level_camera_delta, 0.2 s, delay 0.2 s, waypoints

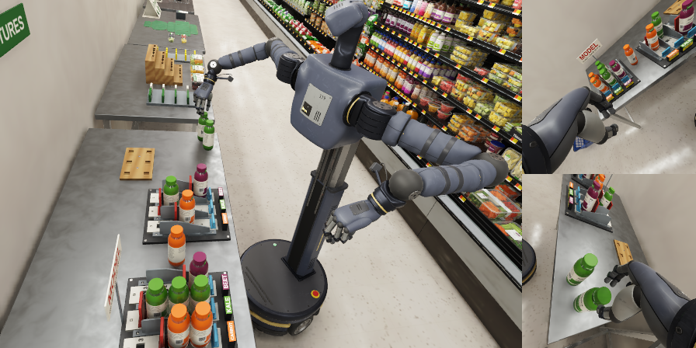R -171 751 1506, 0 100 0, -38 0 -92, 46, tips 15 16 124, 24 77 126, 7 77 126, -10 40 66, -21 39 60. L 302 603 589, 1 100 1, 99 -1 16, 18, tips 15 -30 124, 24 -64 125, 6 -63 125, -10 -41 66, -21 -39 59. Base. Camera 921, 9 59 80, 99 -16 0

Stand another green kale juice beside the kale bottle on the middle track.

R499519500500500500472t500503500i500492500m500490500r500500500l500500500 L500500500500500500501t500501500i500500500m500500500r500500500l500500500 B499500499
